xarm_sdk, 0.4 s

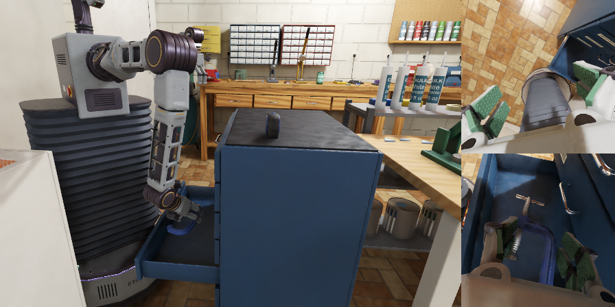R 180 -502 548, 63 32 -71, 46 -89 1, 76. L 505 -53 986, 0 0 -100, 0 -100 0, 112. Camera -257 -1249 1091, 61 72 -33, 77 -64 2
right.set_servo_cartesian([179.7, -501.7, 548.2, 179.4, -45.0, 28.1])
right.set_gripper_position(576)
left.set_servo_cartesian([505.0, -53.1, 985.8, -179.9, 0.1, 0.0])
left.set_gripper_position(850)

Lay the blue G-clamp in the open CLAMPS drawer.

right.set_servo_cartesian([183.9, -502.8, 458.7, 179.4, -44.5, 27.7])
right.set_gripper_position(504)
left.set_servo_cartesian([504.9, -53.1, 985.8, -179.9, 0.1, 0.0])
